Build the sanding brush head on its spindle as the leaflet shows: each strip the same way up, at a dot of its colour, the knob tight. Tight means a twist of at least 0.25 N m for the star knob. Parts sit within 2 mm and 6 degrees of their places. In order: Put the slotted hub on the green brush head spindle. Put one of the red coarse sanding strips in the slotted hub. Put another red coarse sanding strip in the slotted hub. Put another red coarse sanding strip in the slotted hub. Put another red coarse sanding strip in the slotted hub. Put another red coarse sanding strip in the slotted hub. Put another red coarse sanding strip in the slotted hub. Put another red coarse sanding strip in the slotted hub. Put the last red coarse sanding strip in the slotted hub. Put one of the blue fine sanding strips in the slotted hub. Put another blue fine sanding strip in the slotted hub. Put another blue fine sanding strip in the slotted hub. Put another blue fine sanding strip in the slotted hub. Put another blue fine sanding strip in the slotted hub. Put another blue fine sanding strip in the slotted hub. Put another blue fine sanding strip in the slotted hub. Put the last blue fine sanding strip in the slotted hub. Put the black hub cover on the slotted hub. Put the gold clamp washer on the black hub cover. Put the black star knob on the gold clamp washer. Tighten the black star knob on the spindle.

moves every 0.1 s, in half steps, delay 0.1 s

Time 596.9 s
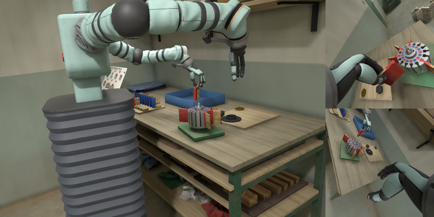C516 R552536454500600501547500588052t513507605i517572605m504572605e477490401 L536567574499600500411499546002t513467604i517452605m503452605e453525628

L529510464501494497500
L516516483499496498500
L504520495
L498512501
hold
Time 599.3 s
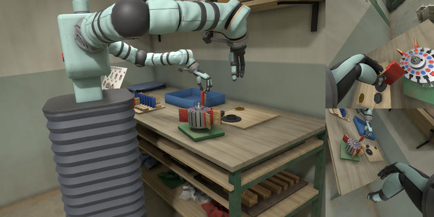C516 R552536454500600501547500588052t513507605i517572605m504572605e477490401 L541571567502600499409502542002t513467604i519453605m503452605e459528619

L494498501496500497500
hold
L496498502
hold
hold
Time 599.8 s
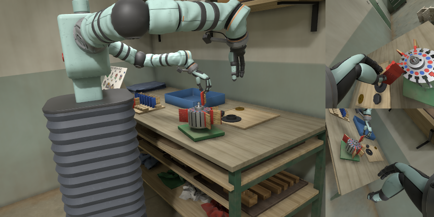C516 R552536454500600501547500588052t513507605i517572605m504572605e477490401 L541572567503600497409504542002t513468605i517453605m503453605e457529620

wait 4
L498496501500502504500
L498496501499504507500
L498500501498504505500
L498504501
L498506501
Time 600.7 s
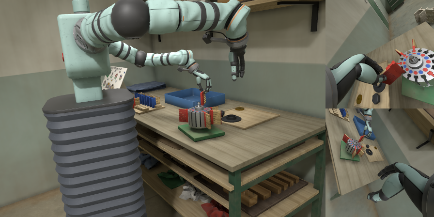C516 R552536454500600501547500588052t513507605i517572605m504572605e477490401 L541572567499600497410501544002t513468605i517453605m503453605e458528619

L496510502
L496510502
L496508502
hold
hold
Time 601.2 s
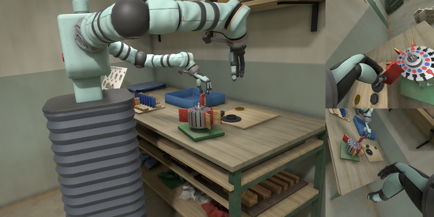C516 R552536454500600501547500588052t513507605i517572605m504572605e477490401 L541575567499600497410501544002t513468605i517453605m503453605e458530618

Lt501486495i500509496m501504499
hold
L498498501
L498506501
L496516500
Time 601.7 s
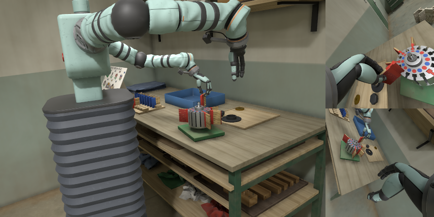C516 R552536454500600501547500588052t513507605i517572605m504572605e477490401 L541576567499600497410501544002t512467605i517453605m504452605e458530618

L496528500
L496540502
L498544501
L498542501
L496532502
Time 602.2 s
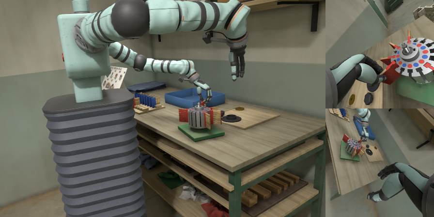C516 R552536454500600501547500588052t513507605i517572605m504572605e477490401 L541587567499600496410501544002t512467605i517453605m504452605e457534615

L496520502
L496508502
hold
hold
L496494502t501490497i500507498m500503499
L495490503t500497499i500502499m500501500
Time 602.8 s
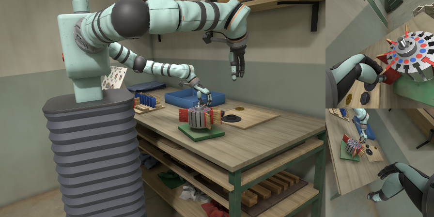C516 R552536454500600501547500588052t513507605i517572605m504572605e477490401 L541591567499600497410501544002t512467605i517453605m504452605e456536614

L496486502t500501500i500499500m500499500
L500478500t500501500m500499500
L498454501t500502500i500498500m500498500
L490438507t500502500i500498500m500497500
L470450532500504500500t500506500i500495500m500495500
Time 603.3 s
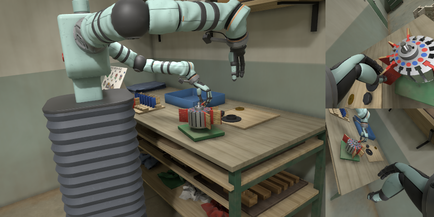C516 R552536454500600501547500588052t513507605i517572605m504572605e477490401 L541583567500600497410501544007t513470605i517450605m504451606e456532618

L450470559500508500500i500495500m500496500
L437488572500508500500i500497500
L430500578501510502500i501500500
L429506579501510502500
L430508578500510500500
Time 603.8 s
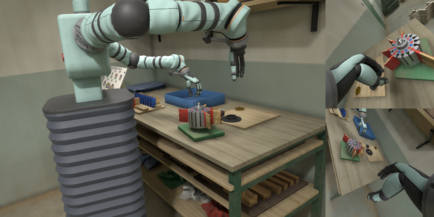C516 R552536454500600501547500588052t513507605i517572605m504572605e477490401 L527578582500600497413501550016t512475605i517446605m504446606e444530632

L431508580500510500500
L431508580501510502500
L430506578501510502500
L430506578500510500500t500500499
L432508577500510500500
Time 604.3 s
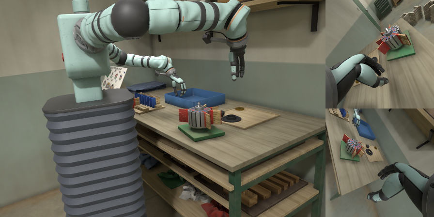C516 R552536454500600501547500588052t513507605i517572605m504572605e477490401 L508580603499600498418501558016t513475605i518447605m504446606e424525646

L432508577500510500500e432480521
L433506579501510502500e434480517
L432506577501510502500
L432506577502510499500
L432506577502510499500
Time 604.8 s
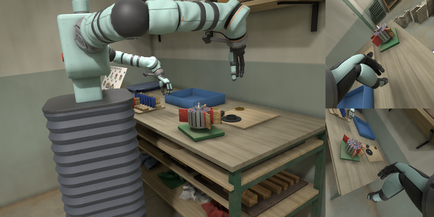C516 R552536454500600501547500588052t513507605i517572605m504572605e477490401 L490583625499600498424501565016t513475604i518447605m504446606e405519651

L432506577501510502500
L432506577501508502500
L432506577502508499500
L432506577502510499500
L431506575501510502500
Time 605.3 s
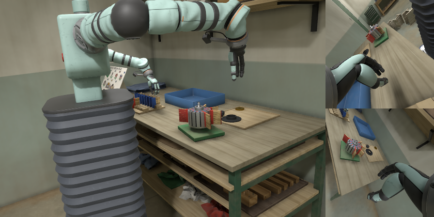C516 R552536454500600501547500588052t513507605i517572605m504572605e477490401 L471585646500600499430501572016t513475604i518447605m504446606e391514652

L431508575501510502500
L432506577502510499500
L434506576502510499500
L435506573503510501500
L439506569503508501500
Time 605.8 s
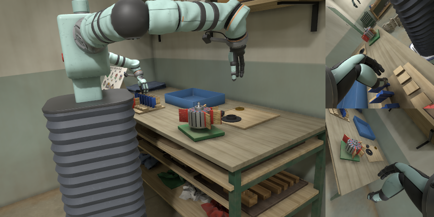C516 R552536454500600501547500588052t513507605i517572605m504572605e477490401 L452587668501600499437501578016t513475604i518447605m504446606e385513651

L449508557501508502500
L461512541501506502500e515530494
L478518523e513532491
L492520506e512524493
L497510499e504514495
